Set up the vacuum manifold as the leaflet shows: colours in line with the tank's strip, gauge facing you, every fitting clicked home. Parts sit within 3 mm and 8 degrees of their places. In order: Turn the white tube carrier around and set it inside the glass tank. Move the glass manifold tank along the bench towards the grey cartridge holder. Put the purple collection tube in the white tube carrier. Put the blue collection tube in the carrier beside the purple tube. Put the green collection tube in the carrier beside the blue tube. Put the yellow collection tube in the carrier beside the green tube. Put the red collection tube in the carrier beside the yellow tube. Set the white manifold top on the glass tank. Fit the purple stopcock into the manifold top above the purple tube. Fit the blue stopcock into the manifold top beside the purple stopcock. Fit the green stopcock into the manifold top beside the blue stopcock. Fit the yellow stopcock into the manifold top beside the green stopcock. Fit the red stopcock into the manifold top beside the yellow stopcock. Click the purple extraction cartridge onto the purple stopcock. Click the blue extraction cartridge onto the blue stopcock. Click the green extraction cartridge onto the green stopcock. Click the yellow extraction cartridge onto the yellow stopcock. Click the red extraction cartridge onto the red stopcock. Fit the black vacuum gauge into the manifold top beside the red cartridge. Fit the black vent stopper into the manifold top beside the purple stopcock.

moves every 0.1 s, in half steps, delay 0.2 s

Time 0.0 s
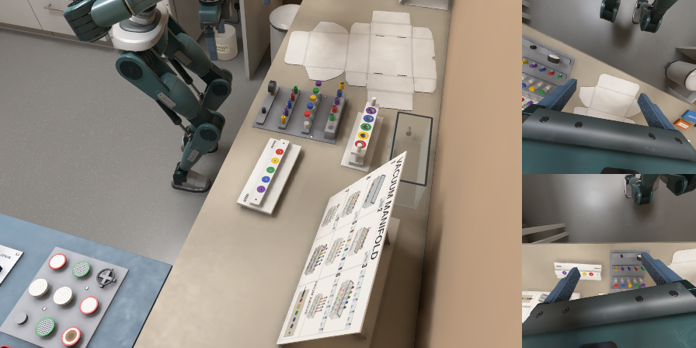C552 R466679493499600500510500600110e396642471 L500687574501600500510500599110e494644648

hold
B501499499
B502497496
B505494492
B507490489
B510487485
B512484481
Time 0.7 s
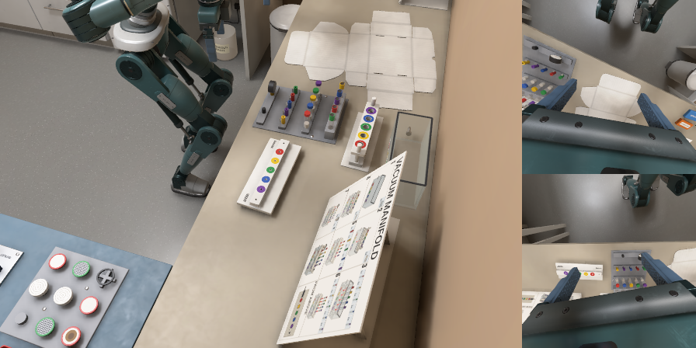C552 R465679490499600500511500599110e395642468 L501687570501600500512500599110e496644643

B514481477
B515478474
B517475471
B519473468
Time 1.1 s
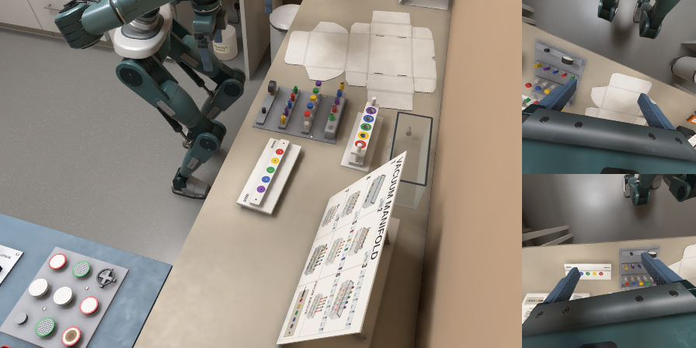C552 R464679481499600500516500599110e393642463 L503687559501600500516500599110e501644633

B521470465
B523468462
B524466459
B525464458
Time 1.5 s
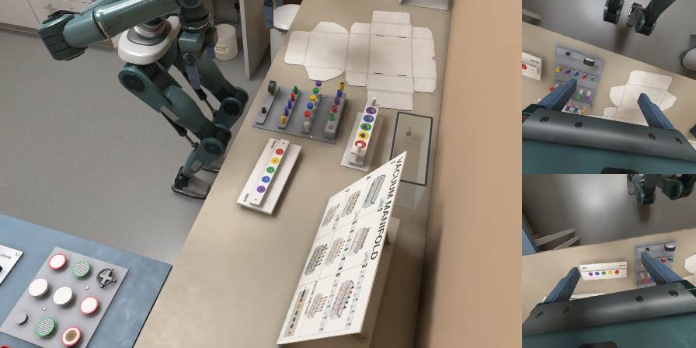C552 R458679463499600500525500597110e386642452 L505687537500600500526500597110e510644611

B526462456
B527461454
B527461453
B528460452
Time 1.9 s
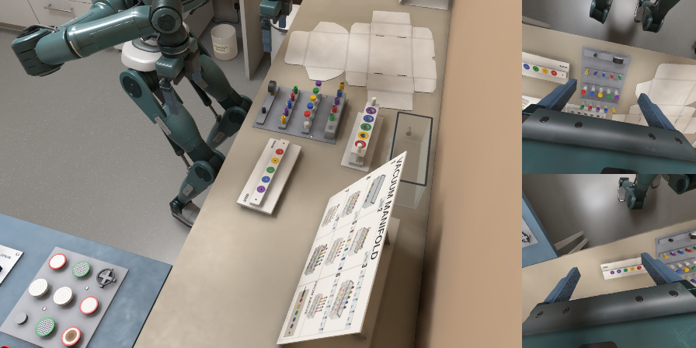C552 R449679440499600500537500593110e376642438 L505687508500600500538500593110e519644581

B529459452
B529458452
B528458452
B528459452
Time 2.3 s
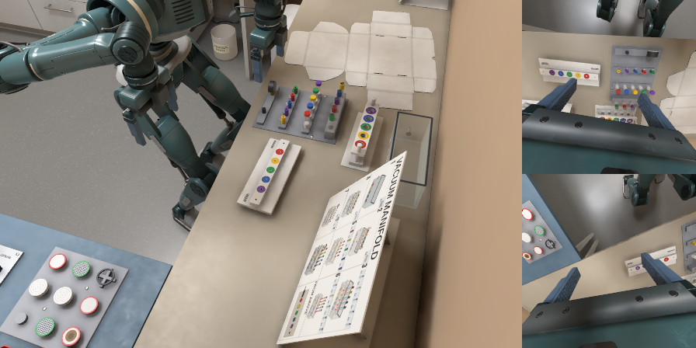C552 R435679417499600500550500587110e362642425 L500687476500600500550500586110e524644546

B528460452
B528460453
B527461454
B526463456
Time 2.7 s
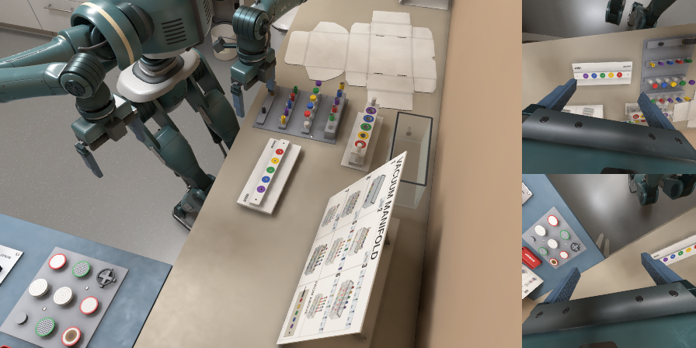C552 R418679394499600501562500579110e347642413 L490687444500600500562500578110e525644509

B525464458
B524466460
B522468462
B521471465
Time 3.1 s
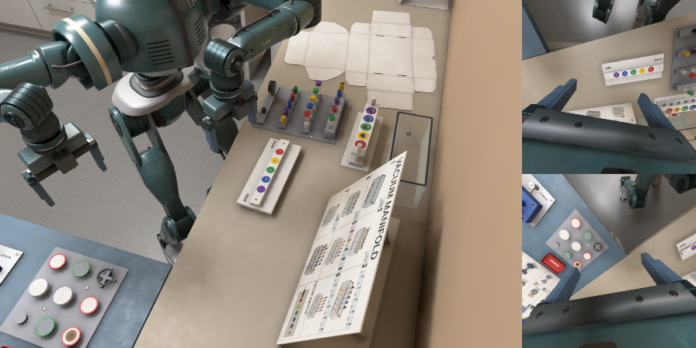C552 R399679377499600501572500570110e331642404 L478687416500600500572500569110e520644476

B519473468
B517476471
B515478474
B514481478
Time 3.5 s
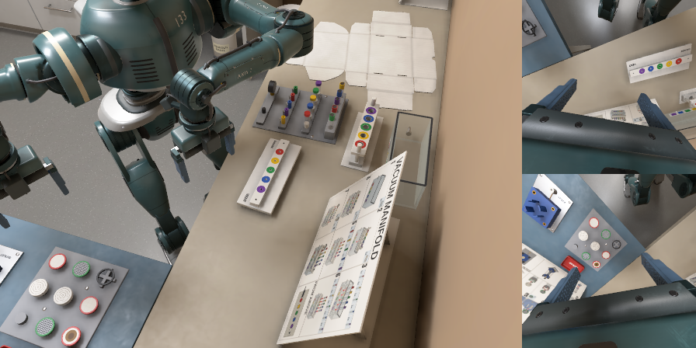C552 R382679364500600501579500562110e318642399 L465687395500600500579500561110e514644451

B512484481
B510487485
B507491489
B504494493
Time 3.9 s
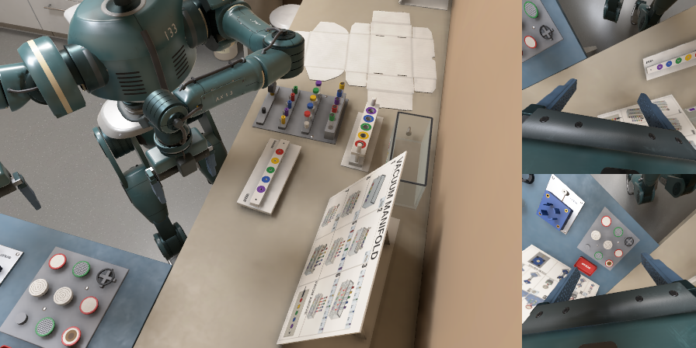C552 R371679357500600501583500556110e309642396 L455687382500600500583500556110e508644434

B502497496
hold
hold
R514500508500492500500e502488501 L517504512500492500460
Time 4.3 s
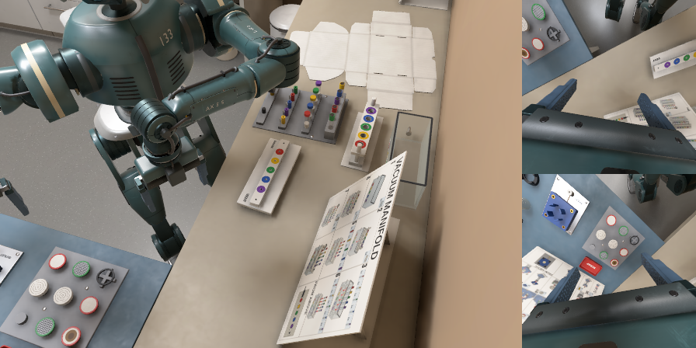C552 R367679355500600501584500554110e306642396 L451687378500600500584500554110e505644429

R530500520500484500500e507484494 L532510526500482500460
R549498533500474500500e516472488 L554516540500472500460
R563498539500466500500e523454488 L569522551500466500500
R570500545500462500500e531436490 L575522558502462501500
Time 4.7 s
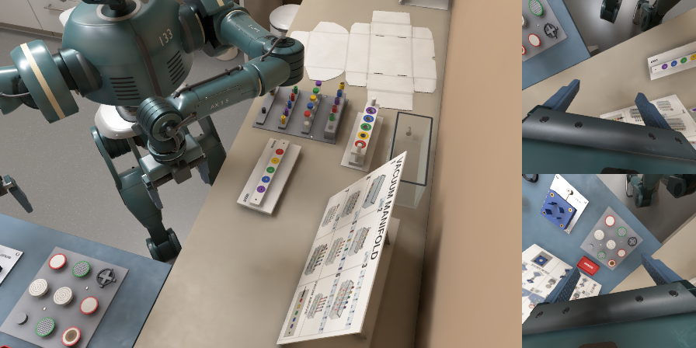C552 R370679357500600501581500559110e307640395 L455688380500600499581500559096e509645431

R571500547500462500500 L575522558502460501500
R571500547500462500500 L576522556500460500500
R570500545500462500500 L576524556500460500500
R570500545501462498500 L576522556502460501500
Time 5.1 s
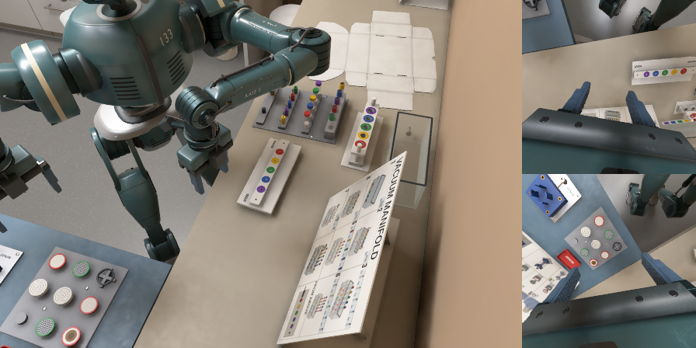C552 R383679366499600500563500578110e313627393 L470692392500600499562500579065e524648443

R571500547501462498500 L575522558502460501500
R569500546501462498500 L573522557503462499500
R566500543501464498500e559470476 L574522555501462498500
R554500535501472498500e546490470 L576522556500460500500
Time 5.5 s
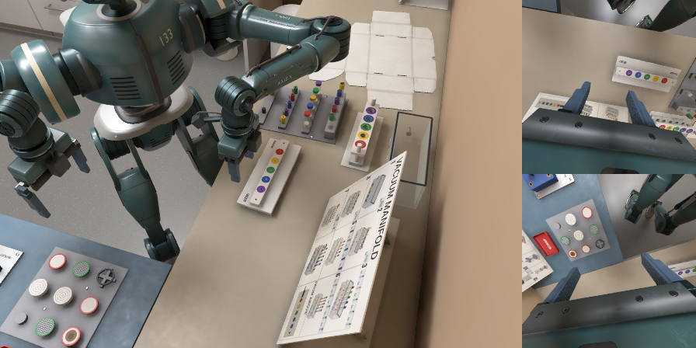C552 R398679376499600501539500592110e325614390 L486697404500600499536501593065e537651459

R538500524500480500500e532502473 L576524556500460500500
R518498513e516504483 L576524556502460501500
Re502502495 L576522556502460501500
L574520555501462498500
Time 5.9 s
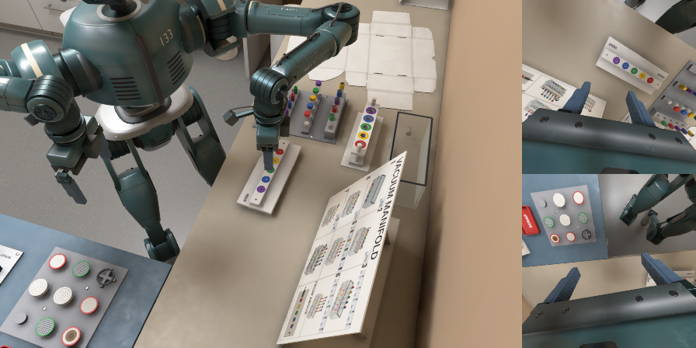C552 R409679384499600501518500598110e336610384 L502702416500600499508501600065e544655478

L574522555501462498500
L576524556500460500500
L576524556500460500500
L576522556500460500500
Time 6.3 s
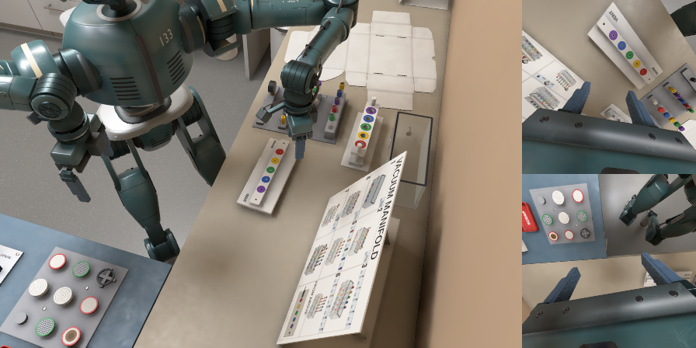C552 R410679384499600501517499598110e336610384 L518707428500600500478500598065e546657498

L576522556501460498500
L578522557503460499500
L576522556502460501500
L576522556500462500500
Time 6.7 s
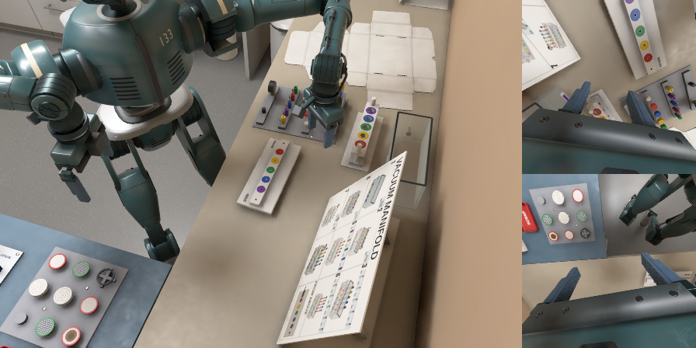C552 R410679384499600501517499598110e336611384 L534712440500600499450501587065e543659515

L576524556501462498500
L578524557501460498500
L577522554500460500500
L576522556500460500500
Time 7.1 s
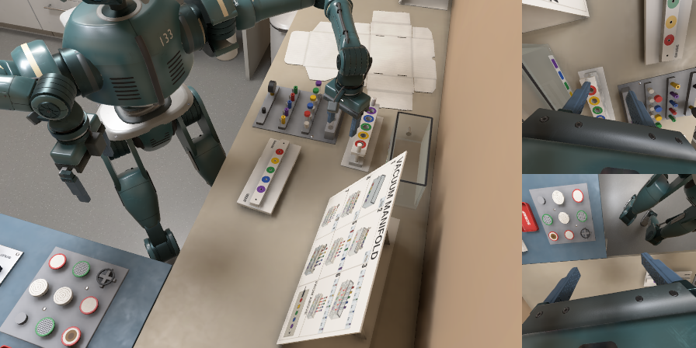C552 R410679384499600501517499598110e336610384 L551717453500600500428500569065e539659527

L570522553501462498500
L557518543501470498500
L540510529501480498500
L522506514500490500500
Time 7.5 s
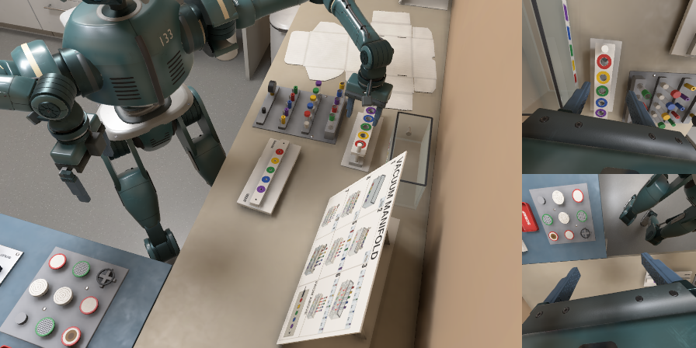C552 R410679384499600501517500598110e336610384 L566722465499600500411500545065e536659533

hold
L500500500
hold
hold
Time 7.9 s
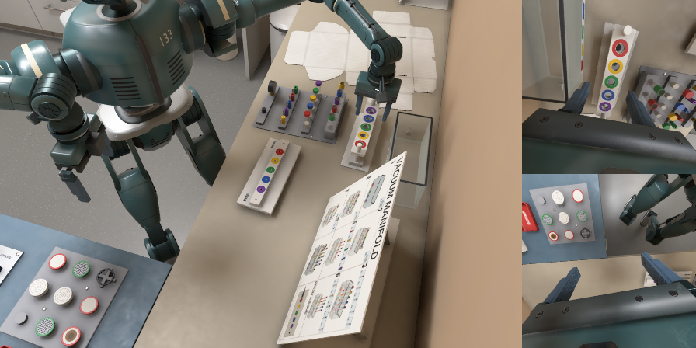C552 R410679384499600501517500598110e336610384 L572723469499600500407499536065e536659533

hold
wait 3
L497518501
L496538505501498498500
L494558508
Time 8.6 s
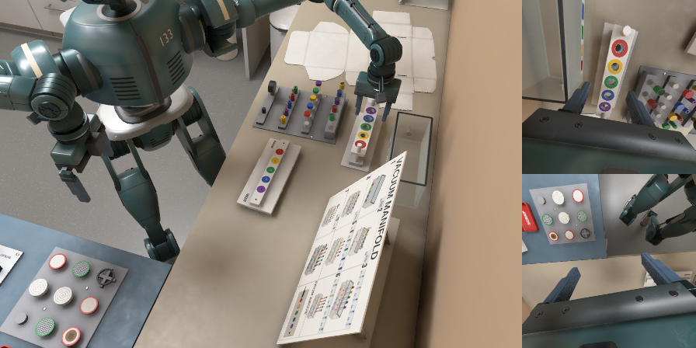C552 R410679384499600501517500598110e336610384 L572723468500600500407500536065e536659534

L494568508
L496558505
L499540502
L500518500
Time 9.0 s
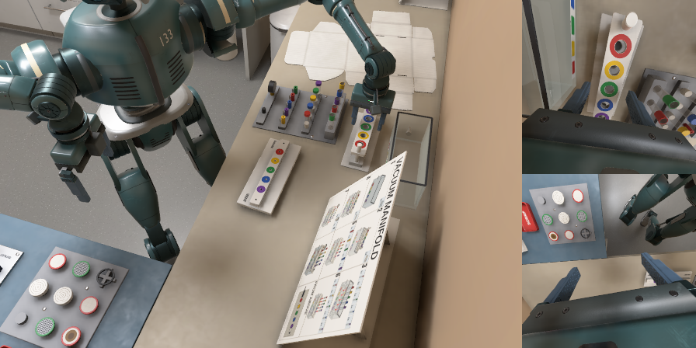C552 R410679384499600501517500598110e336610384 L571736470500600501407500536065e536660533

hold
hold
L500500500498500499460
L500500500498500499460
L499500502500500500460
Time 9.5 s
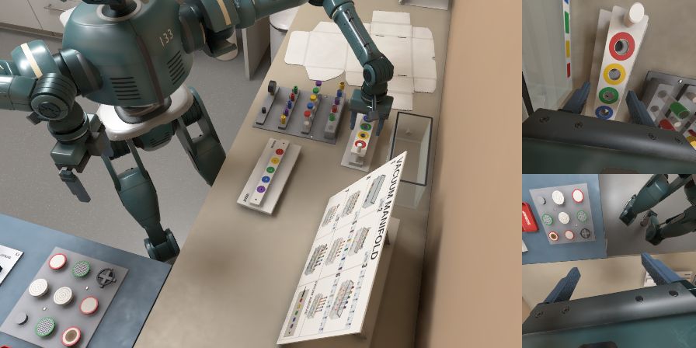C552 R410679384499600501517500598110e336610384 L571740470500600500407500536065e536661532

L500500500500500500460
L500500500500500500460
L500500500500500500490
L500500500500500500490
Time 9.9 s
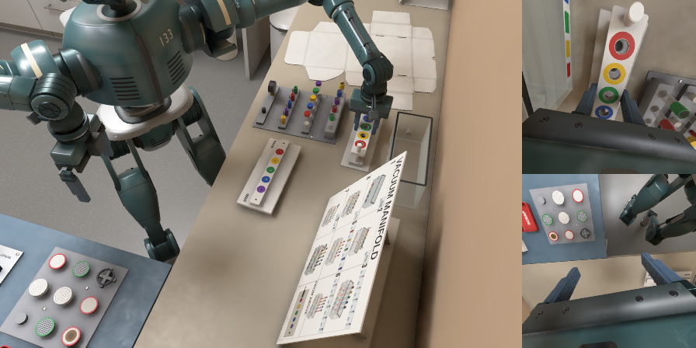C552 R410679384499600501517500598110e336610384 L571740470501600500407501536040e536660532

L500500500500500500490
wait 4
L500478500
L501450498
L502416496500506500500
L502394496500514500500
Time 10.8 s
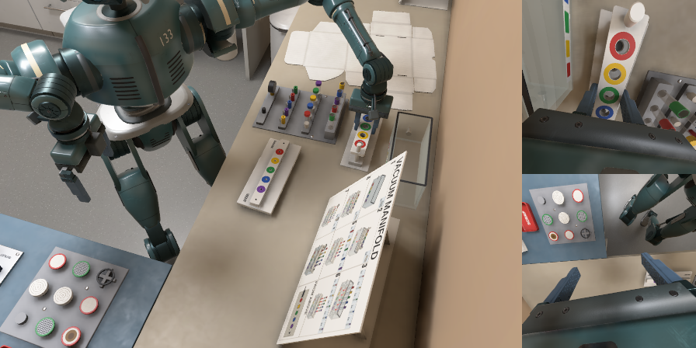C552 R410679384499600501517500598110e336610384 L571738470501600500407501536040e536660533

L501388494500528500500
L500396491500544500500
L501420487500558500500
L501444487499568502500
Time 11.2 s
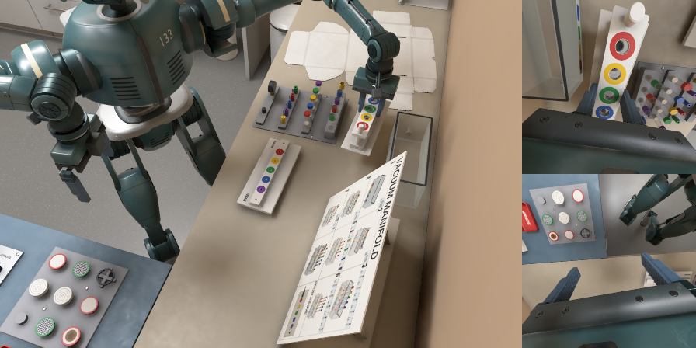C552 R410679384499600501517500598110e336610384 L571718469501600500411501546040e535658535

L501470487500572500500
L501488487500572500500
L499498487500574500500
L501502487500574500500
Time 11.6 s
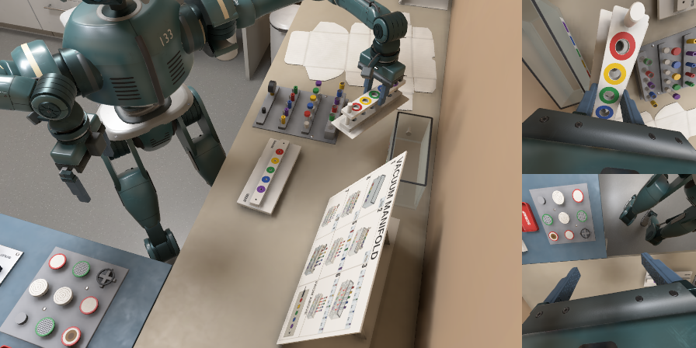C552 R410679384499600501517500598110e336610384 L571705467500600500442500581040e536658533

L501502487500572500500
L501502487500572500500
L499502487500574500500
L499504487498574499500
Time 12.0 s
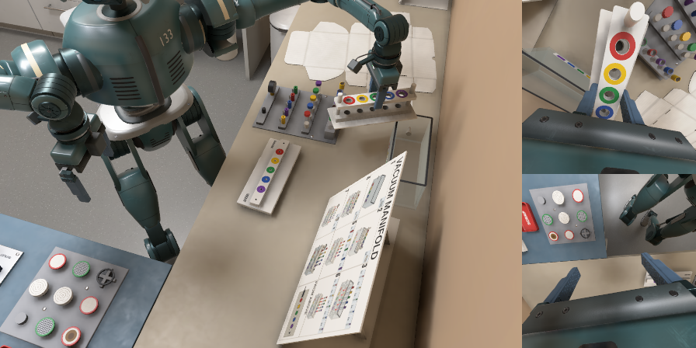C552 R410679384499600501517500598110e336610384 L571706464500600500493500600040e537658531

L501504487500574500500
L501502487500574500500
L499502487500574500500
L499502487500572500500
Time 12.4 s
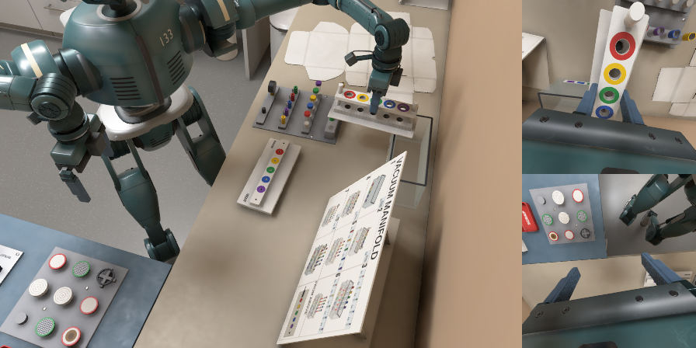C552 R410679384499600501517500598110e336610384 L571707462500600500545500589040e538659529

L500502489500572500500
L500502489500574500500
Re500500500 L501502487500574500500e505494489
L499502487500574500500
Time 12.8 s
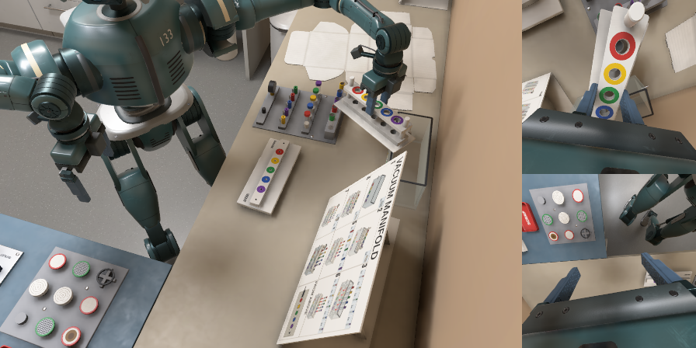C552 R410679384499600501517500598110e336610384 L571707459500600500585500553040e539660526

L501500487500572500500
L500502489500570500500
L500500491500556500500
L499500493500540500500
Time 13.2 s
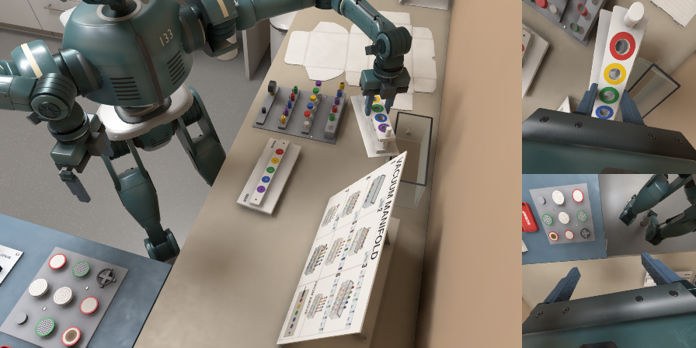C552 R410679384499600501517500598110e336610384 L571708456500600500600500501040e540659524

L500500496500520500500
hold
hold
hold
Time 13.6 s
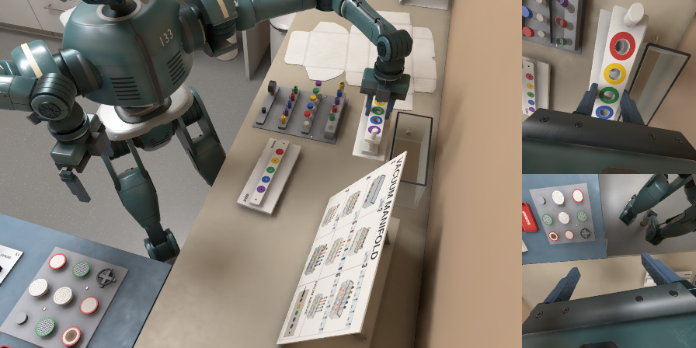C552 R410679384499600501517500598110e336610384 L572709454500600500595500470040e541660523

L516492490
L535486476
L558480458
L575476446
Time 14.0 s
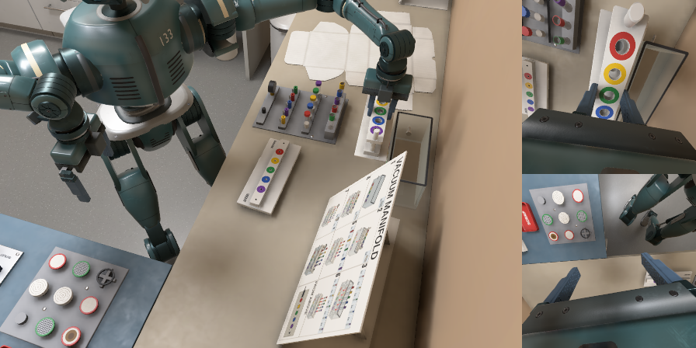C552 R410679384499600501517500598110e336610384 L574708453500600500595500470040e541660521

L578484443
L571498449
L548516467
L525524483
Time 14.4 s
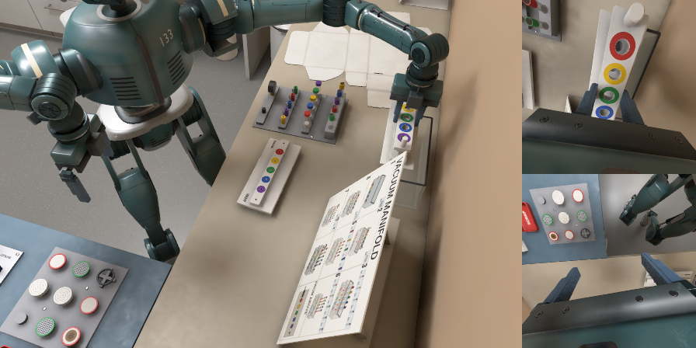C552 R410679384499600501517500598110e336610384 L589705442499600500595501470040e545660505

L511520494
hold
hold
hold
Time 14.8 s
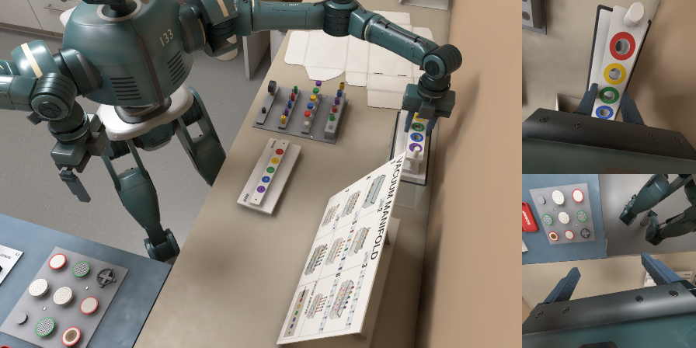C552 R410679384499600501517500598110e336610384 L594709439499600500596501470040e546661496

L499506502e500494504
L500516500
L500520500
L498518499
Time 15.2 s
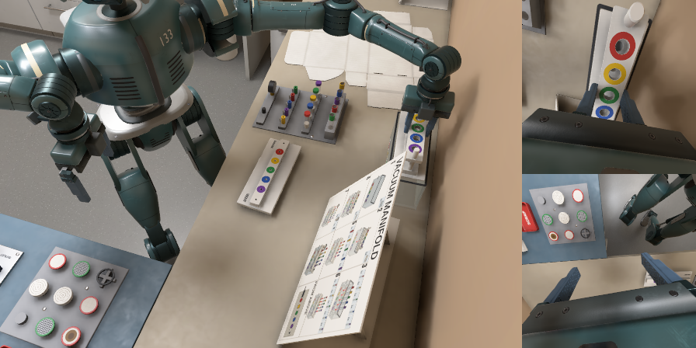C552 R410679384499600501517500598110e336610384 L594710439500600500596500470040e546661496

L500510500498502499500
hold
L500498500500500500500
hold
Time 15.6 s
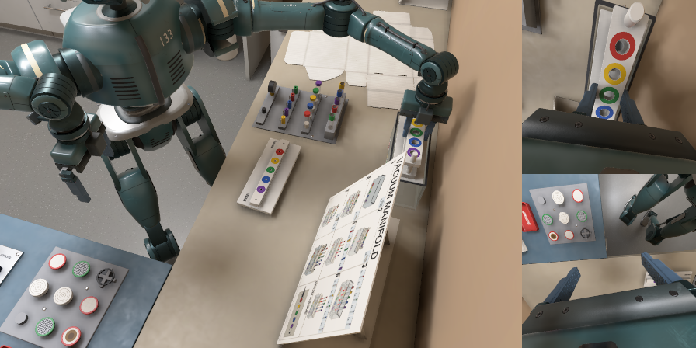C552 R410679384499600501517500598110e336610384 L594713439500600500595500470040e546662496

L500500500
L499514502
L499532502
L500548500
